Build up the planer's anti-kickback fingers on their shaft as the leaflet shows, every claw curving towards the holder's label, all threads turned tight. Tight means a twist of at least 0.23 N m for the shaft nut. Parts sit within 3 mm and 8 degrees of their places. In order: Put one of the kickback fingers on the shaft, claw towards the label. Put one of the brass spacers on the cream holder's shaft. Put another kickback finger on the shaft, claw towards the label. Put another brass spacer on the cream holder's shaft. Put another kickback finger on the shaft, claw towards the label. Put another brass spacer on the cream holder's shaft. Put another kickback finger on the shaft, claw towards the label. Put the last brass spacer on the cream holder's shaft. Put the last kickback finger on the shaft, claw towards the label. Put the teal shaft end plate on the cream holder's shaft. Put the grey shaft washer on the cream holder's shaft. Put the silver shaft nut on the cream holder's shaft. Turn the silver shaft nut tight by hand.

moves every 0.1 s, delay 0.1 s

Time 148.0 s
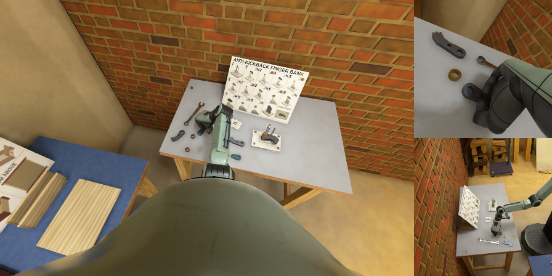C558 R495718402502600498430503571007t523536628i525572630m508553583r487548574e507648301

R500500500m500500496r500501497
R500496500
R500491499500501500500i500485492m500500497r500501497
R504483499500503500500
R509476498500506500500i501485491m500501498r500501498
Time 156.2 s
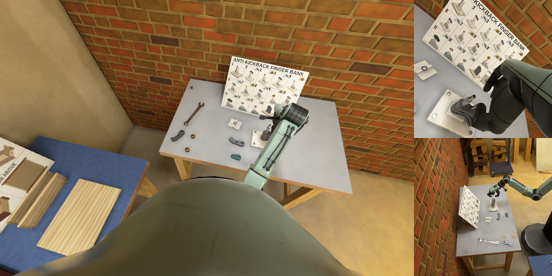C558 R575673377504600503527496596017t522531629i523582631m508552589r487548580e524655281

R445504494499490503500
R446509494499490504500
R446513494500490504500
R446515493500491504500
R447516493500491503500
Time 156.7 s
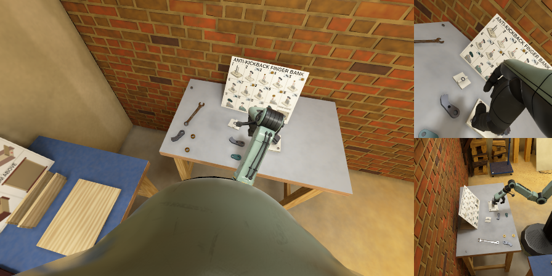C558 R548676374499600503511497599017t522531629i523582631m508552589r487548580e515660274

R448517494500490503500
R448518494499490504500
R449520494499490504500
R450520494500491503500
R449519494500491503500
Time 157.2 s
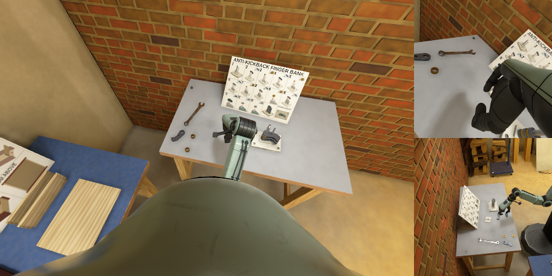C558 R517687370493600501491498600017t522531629i523582631m508552589r487548580e504664263

R449519494500490504500
R449520495499490504500
R451522495499491503500
R452524495500491503500
R458526495500491504500
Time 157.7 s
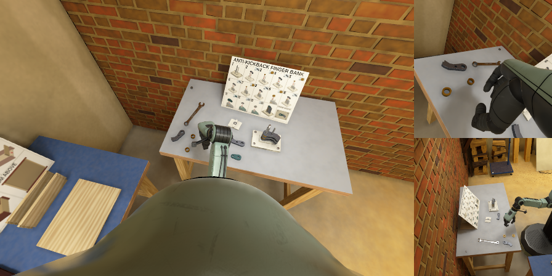C558 R489698367489599498474499596017t522531629i523582631m508552589r487548580e500664257

R465527496499492503500
R476524497499494502500
R488520499500497502500
R496513500
R500505500501499501500
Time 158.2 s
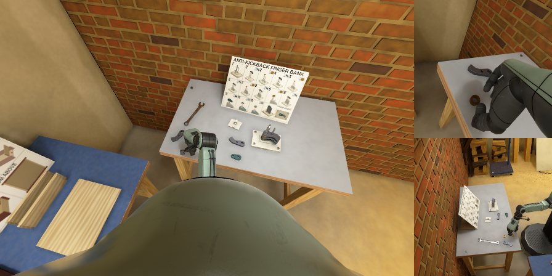C558 R475710366486599496463499593017t522531629i523582631m508552589r487548580e499665256

hold
R500500500500500500500
hold
hold
R498503501
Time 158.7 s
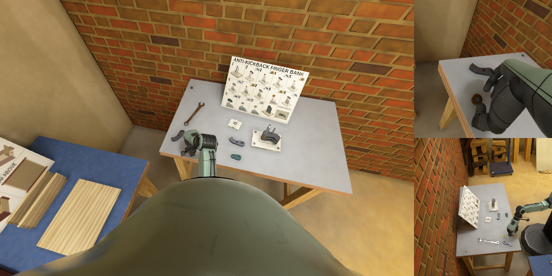C558 R475712366485599496463498593017t522531629i523582631m508552589r487548580e499665256

R495507501
R493510501
R494511502
R497511501
R499510500
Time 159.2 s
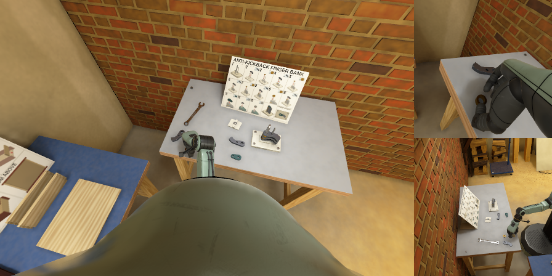C558 R472715367485599496463498593017t522531629i523582631m508552589r487548580e499665257

R500507499
hold
hold
Ri500499500
R500501501t500504500i500496500
R500503500t500505500i501495500
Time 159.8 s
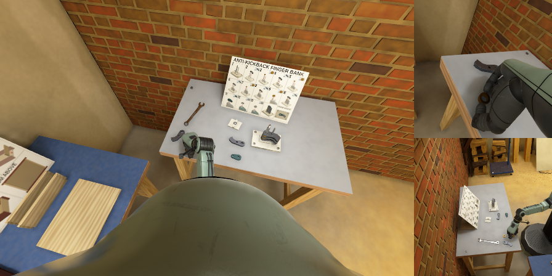C558 R472719367485599496463498593017t522531629i523581631m508552589r487548580e499665257

R500503500i501495500
Ri501495500
Ri500495500
Rt500499500i500499499
Rt500502499i500497498m500500498r500500498
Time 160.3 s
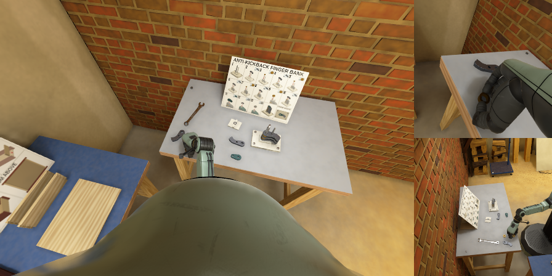C558 R472719367485599496463498593010t522534628i524575631m508552589r487548580e499665257

Rt501505498i501495497m500500496r500500496
Rt500506498i501494497
Rt500507498i501492497m500500496r500500496
Rm500500496r500500497
Rm500500496r500500497
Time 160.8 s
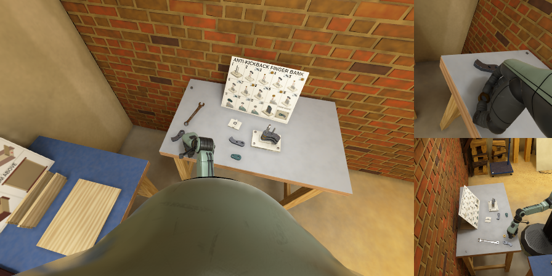C558 R472719367485599496463498593008t523536628i524574630m508552585r487549576e499665257

R500501500m500500496r500501497
R500497500
R500492500m500500496r500501497
R504484501t500503499i501494498r500501497
R510478501t501501499i501496499m500501497r500501497
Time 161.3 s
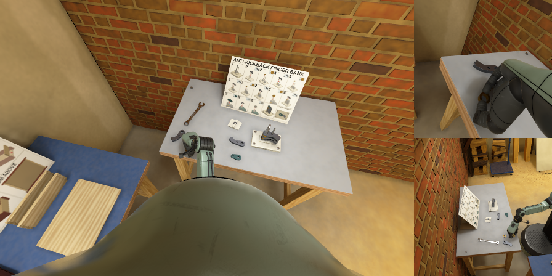C558 R472716366485599496463498593008t522536628i524574630m508552578r487550570e499665257

R521473503499499500500m500501499r500501498
R532471505t500502499m500501500
R540471506500499500500t500503499i501494498
R544472507500498500500t500504498i501494497m500501500r500501500
R546474507i501493497
